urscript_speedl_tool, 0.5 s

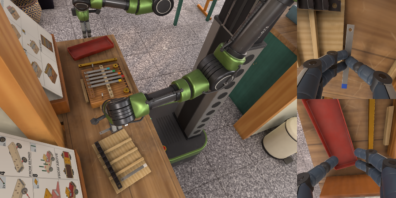R -246 662 871, 1 100 0, 38 0 -93, 28, tips 0 -23 145, 12 22 147, -12 22 147. L -59 748 389, 0 100 1, -52 -1 85, 0, tips 0 7 145, 12 -6 147, -12 -6 147. Base. Camera 808, 10 81 58, 99 -12 0

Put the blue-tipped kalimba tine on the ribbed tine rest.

speedl(in_tool([0.000, 0.001, 0.000, 0.00, 0.00, 0.00]), a=5) # right
rq_move(197) # right
set_thumb([0.000, 0.000, 0.000]) # right
set_index([0.000, 0.000, 0.000]) # right
set_middle([0.000, 0.000, 0.000]) # right
speedl(in_tool([0.008, -0.039, 0.053, 0.01, 0.01, -0.03]), a=5) # left
rq_move(255) # left
set_thumb([0.000, 0.000, 0.000]) # left
set_index([0.000, 0.000, 0.000]) # left
set_middle([0.000, 0.000, 0.000]) # left
set_base([0.000, 0.000, 0.000])
